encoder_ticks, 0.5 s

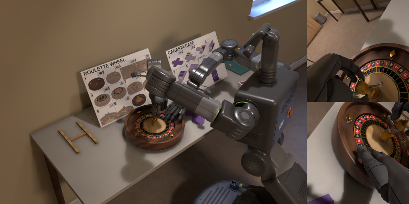R joints 94 25 -96 115 -108 60 -154, 387 27 818, -6 -16 -99, 38 91 -17, 30, tips 56 104 75, 27 144 97, 4 153 101, -18 145 97, -40 123 85. L joints 121 20 -123 84 -58 107 9, 465 183 903, 0 0 -100, 73 -68 0, 36, tips 15 -21 125, 24 -72 126, 6 -72 125, -10 -40 66, -21 -39 60. Torso joints 204. Base. Camera -211 1104 1824, 48 -64 -60, -80 -60 1
3121,2334,960,3355,823,2731,301,30,56,104,75,27,144,97,4,153,101,-18,145,97,-40,123,85,3428,2273,649,2999,1392,3260,2156,36,15,-21,125,24,-72,126,6,-72,125,-10,-40,66,-21,-39,60,204,0,0,2048

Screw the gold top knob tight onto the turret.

3125,2334,962,3356,827,2735,302,29,56,104,75,27,144,97,4,153,103,-18,145,98,-40,122,85,3420,2376,622,2920,1663,3127,2657,36,15,-21,125,23,-73,126,6,-72,125,-10,-40,66,-22,-39,59,202,0,0,2048
